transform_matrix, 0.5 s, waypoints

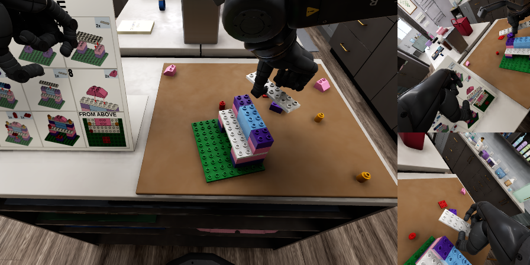R 487 -137 115, 1 -1 -100, 50 -86 2, 15, tips 17 25 107, 18 67 108, 6 45 63, -10 43 56, -22 42 51. L 409 223 222, 0 0 -100, -94 34 0, 21, tips 16 -22 107, 17 -72 108, 7 -44 74, -10 -41 66, -21 -39 59. Base. Head 2 42. Camera 169 4 387, 60 2 -80, 3 -100 -1
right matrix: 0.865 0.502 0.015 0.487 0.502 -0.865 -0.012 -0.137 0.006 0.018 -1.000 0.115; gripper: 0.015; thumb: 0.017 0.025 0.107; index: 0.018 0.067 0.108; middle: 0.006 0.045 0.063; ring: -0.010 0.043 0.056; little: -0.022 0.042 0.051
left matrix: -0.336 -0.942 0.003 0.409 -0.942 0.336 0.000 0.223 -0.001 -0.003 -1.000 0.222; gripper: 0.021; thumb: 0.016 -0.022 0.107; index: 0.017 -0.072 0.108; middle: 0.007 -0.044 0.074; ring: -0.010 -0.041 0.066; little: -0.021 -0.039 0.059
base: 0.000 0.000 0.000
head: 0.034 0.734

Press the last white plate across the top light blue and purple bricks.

right matrix: 0.970 0.244 -0.002 0.429 0.244 -0.970 -0.013 -0.094 -0.005 0.013 -1.000 0.109; gripper: 0.000; thumb: 0.018 0.037 0.103; index: 0.019 0.056 0.104
left matrix: -0.336 -0.942 0.005 0.409 -0.942 0.336 0.000 0.222 -0.002 -0.005 -1.000 0.222; gripper: 0.020; thumb: 0.017 -0.022 0.107
head: 0.048 0.735
